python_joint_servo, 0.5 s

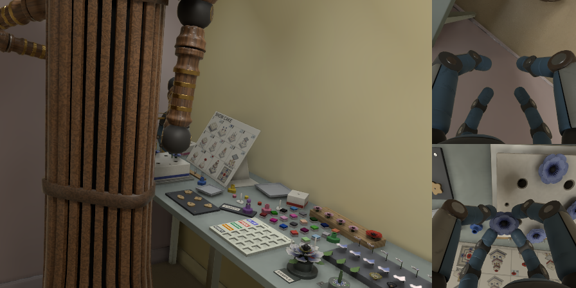R joints 0 -15 -18 129 -6 -115 14, 381 -118 152, 0 -1 -100, 100 3 0, 41, tips 0 -30 179, 30 0 179, 0 31 179, -30 0 179. L joints 88 73 -117 122 61 -78 82, 457 424 202, 0 0 -100, -77 -64 0, 60, tips 0 40 179, 40 0 179, 0 -40 178, -39 0 179. Torso joints 585. Base. Camera -1518 -606 709, 96 15 -25, 18 -98 10
right.servo_j([-0.001, -0.264, -0.322, 2.253, -0.101, -2.000, 0.236])
right.gripper.move(0.041)
right.move_thumb(0.000, -0.030, 0.179)
right.move_index(0.030, 0.000, 0.179)
right.move_middle(0.000, 0.031, 0.179)
right.move_ring(-0.030, 0.000, 0.179)
left.servo_j([1.529, 1.277, -2.047, 2.135, 1.056, -1.355, 1.431])
left.gripper.move(0.060)
left.move_thumb(0.000, 0.040, 0.179)
left.move_index(0.040, 0.000, 0.179)
left.move_middle(0.000, -0.040, 0.178)
left.move_ring(-0.039, 0.000, 0.179)
torso.move(0.585)
base.move(0.000, 0.000, 0.000)

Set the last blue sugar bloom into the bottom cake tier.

right.servo_j([-0.002, -0.260, -0.329, 2.241, -0.091, -1.989, 0.248])
right.gripper.move(0.026)
right.move_thumb(0.000, -0.026, 0.178)
right.move_index(0.023, 0.000, 0.176)
right.move_middle(0.000, 0.026, 0.176)
right.move_ring(-0.023, 0.000, 0.176)
left.gripper.move(0.061)
left.move_index(0.039, 0.000, 0.179)
left.move_middle(0.000, -0.040, 0.179)
left.move_ring(-0.040, 0.000, 0.179)
